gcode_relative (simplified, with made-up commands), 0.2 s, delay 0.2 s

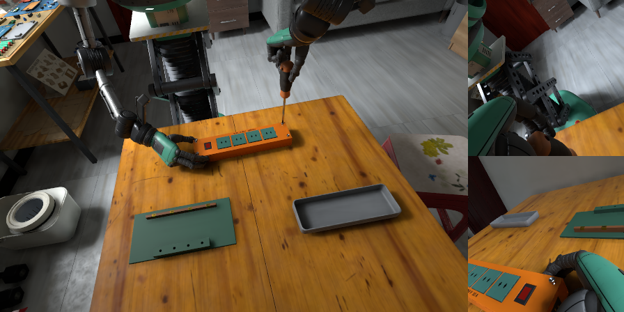R 468 48 704, -20 81 -55, 97 24 0, 68, tips 15 6 124, 23 90 125, 6 88 125, -10 43 56, -22 42 51. L 433 315 896, -5 -4 -100, 97 22 -6, 24, tips 14 -27 124, 23 -65 125, 6 -67 126, -10 -43 56, -21 -38 54. Base. Camera 961 143 1237, -64 0 -77, 13 99 -10

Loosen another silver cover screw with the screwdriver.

T1 G91 G1 X0.0 Y0.0 Z0.0 A0.0 B0.0 C0.0 S53.5
T2 G91 G1 X-1.6 Y-0.6 Z-0.1 A0.1 B0.0 C21.8 S9.4
